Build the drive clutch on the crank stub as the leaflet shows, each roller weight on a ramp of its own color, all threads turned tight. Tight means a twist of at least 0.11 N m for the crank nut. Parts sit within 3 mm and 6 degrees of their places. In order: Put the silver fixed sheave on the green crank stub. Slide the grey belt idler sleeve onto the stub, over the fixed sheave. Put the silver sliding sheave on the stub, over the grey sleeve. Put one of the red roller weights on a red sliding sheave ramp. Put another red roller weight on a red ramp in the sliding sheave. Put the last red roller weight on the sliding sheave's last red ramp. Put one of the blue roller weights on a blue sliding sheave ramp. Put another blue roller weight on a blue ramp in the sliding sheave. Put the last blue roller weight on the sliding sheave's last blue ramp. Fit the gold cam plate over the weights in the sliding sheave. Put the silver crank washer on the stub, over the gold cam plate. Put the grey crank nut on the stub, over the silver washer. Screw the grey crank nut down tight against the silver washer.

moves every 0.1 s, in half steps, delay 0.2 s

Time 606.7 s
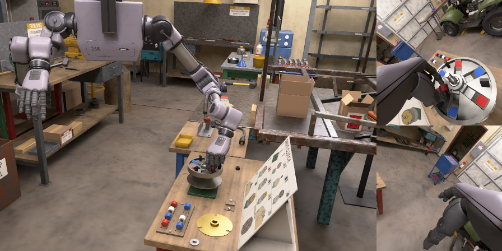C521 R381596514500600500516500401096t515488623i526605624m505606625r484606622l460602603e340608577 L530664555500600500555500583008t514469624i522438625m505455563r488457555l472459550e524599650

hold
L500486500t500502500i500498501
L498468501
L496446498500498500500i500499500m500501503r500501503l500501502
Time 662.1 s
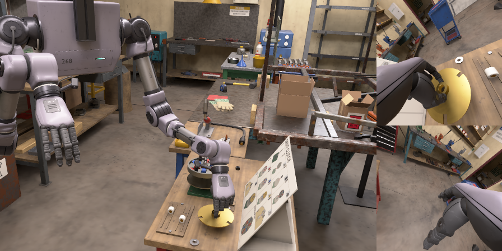C521 R426596440500600500559500420096t515488623i526605624m505606625r484606622l460602603e360608478 L532678502500600500486500599014t514473624i522434625m505455563r488457555l472460551e472617578

L499406517501484502500
L494422539501480502500
L491436562500476500500
L487456588500474500500
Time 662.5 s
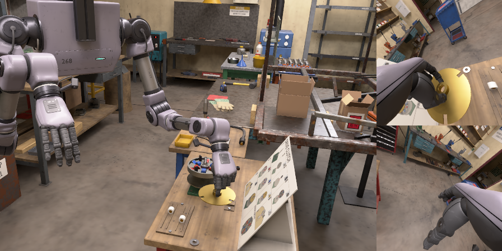C521 R426596440500600500559500420096t515488623i526605624m505606625r484606622l460602603e360608478 L532657504500600500477500597014t514473624i522434625m505455563r488457555l472460551e471617583

L484468607498474501500
L483478617501474502500
L483486624501474502500
L482492622500476500500
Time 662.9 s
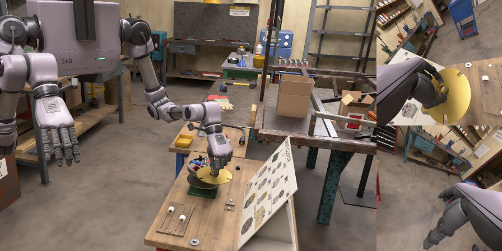C521 R426596440500600500559500420096t515488623i526605624m505606625r484606622l460602603e360608478 L529649523500600500459501591014t514473624i522434625m505455563r488457555l472460551e470617603

L482492622500478500500
L484494614500482500500
L485498601500484500500
L487508574499488503500t508472490l500499499
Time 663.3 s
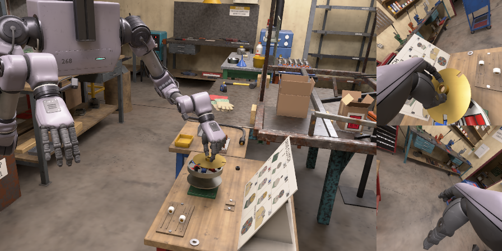C521 R426596441500600500559500420096t515488623i526605624m505606625r484606622l460602603e360608477 L526647548501600500445500583014t514473624i522434625m505455563r488457555l472460551e474602637

L490514544499492503500
L494510518
hold
hold
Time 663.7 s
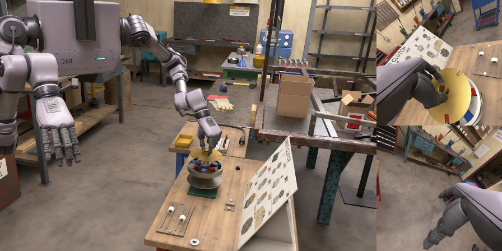C521 R426596440500600500559500420096t515488623i526605624m505606625r484606622l460602603e360608478 L523649562500600500439500579014t516474624i522434625m505455563r488457555l472460550e483578656

hold
hold
hold
hold
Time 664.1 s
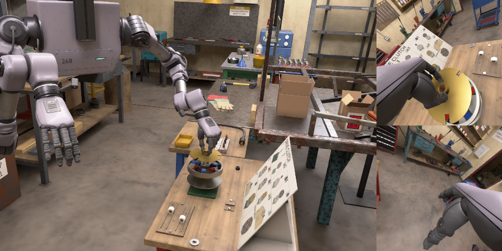C521 R426596440500600500559500420096t515488623i526605624m505606625r484606622l460602603e360608478 L523649562500600500439500579014t516474624i522434625m505455563r488457555l472459550e483577656

hold
hold
L502504499500504500500
L504508500500508500500
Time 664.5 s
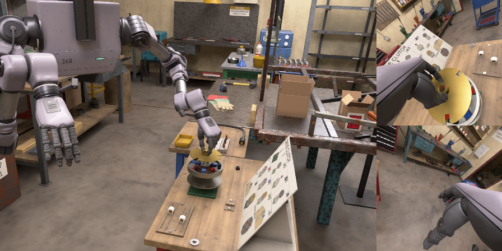C521 R426596440500600500559500420096t515488623i526605624m505606625r484606622l460602603e360608478 L523649562500600500439500579014t516474624i522434625m505455563r488457555l472459550e483577656

L504518500t504472490
L502526499
L499530498
L499526498
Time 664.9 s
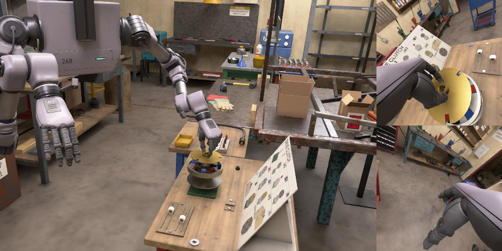C521 R426596441500600500559500420096t515488623i526605624m505606625r484606622l460602603e360608478 L524652562500600500441500581014t515474624i522434625m505455563r488457555l472459550e482579655

L500520500
L500520500
L500518500
L500518500
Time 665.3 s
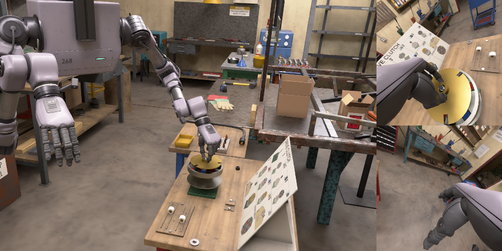C521 R426596440500600500559500420096t515488623i526605624m505606625r484606622l460602603e361608478 L524657562500600500441500581014t515473624i522434625m505455563r488457555l472459550e474588653

hold
L500502500
hold
hold
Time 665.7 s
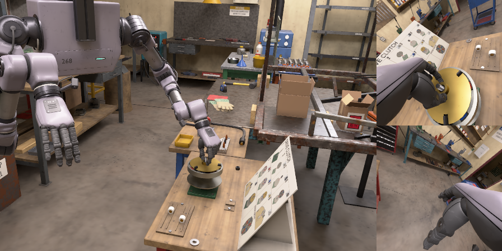C521 R426596440500600500559500420096t515488623i526605624m505606625r484606622l460602603e361608478 L524660562500600500441500581014t515474624i522434625m505455563r488457555l472459550e471592651

L500498500
hold
hold
hold
L500498500
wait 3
L500500500t504480494i498519493
Lt501494499i499506499
Lt500501500i500499500
hold
Li500499500
Lt501500500
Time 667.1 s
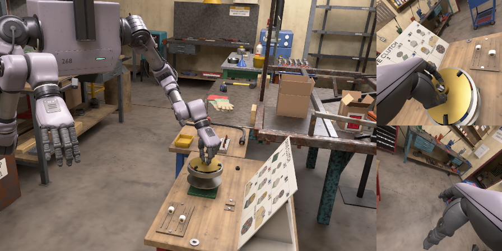C521 R426596440500600500559500420096t515488623i526605624m505606625r484606622l460602603e360608478 L523660562500600500441500581017t514475624i522433625m505455563r488457555l472459550e471592651

Lt500503500i500497500
Lt500503500
hold
Lm500501505r500502504l500502504
Lt501501500r500501505l500501504
Lm500501505r500501505l500501504
Li500501500
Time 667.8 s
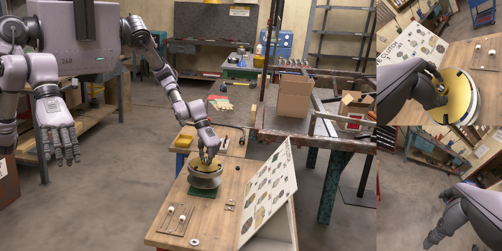C521 R426596440500600500559500420096t515488623i526605624m505606625r484606622l460602603e360608478 L523660562500600500441500581021t514478624i523429625m505456566r488459558l472461552e471592651

Ll500501501
hold
Lt500503500i500497500m500500501r500501501l500501501
L501494502i500496500m500500503r500501503l500501502
L501486502t500502500m500500504r500501504l500501503
L503472501m500500504l500500503
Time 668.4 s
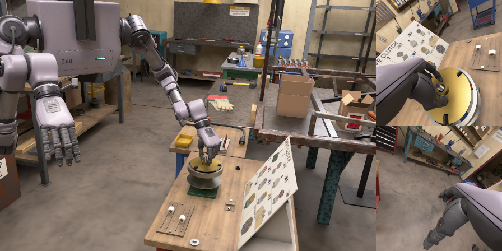C521 R426596440500600500559500420096t515488623i526605624m505606625r484606622l460602603e360608478 L523660562500600500441500581023t515480624i523428625m505457569r489459562l473462556e471592651

L502468499
L500476500r500500501
hold
hold
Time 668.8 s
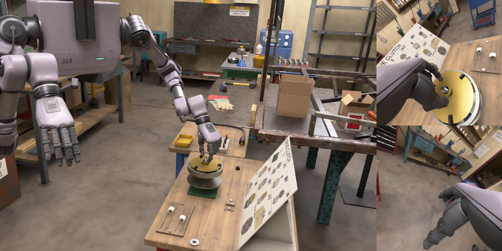C521 R426596440500600500559500420096t515488623i526605624m505606625r484606622l460602603e360608478 L524655562500600500441500581025t515482624i523426625m505457574r489460565l473462559e476586653

hold
hold
Lt500504501i501495501
Lt500513502i502484502
Lt500523500i502475500
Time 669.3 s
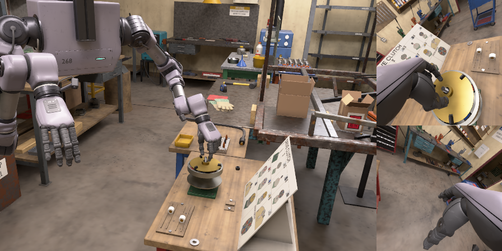C521 R426596440500600500559500420096t515488623i526605624m505606625r484606622l460602603e360608478 L524654562500600500441500581026t515482624i523426625m505457574r489460566l473462559e478584654

Lt500525498i502477498
Li501486497
hold
hold
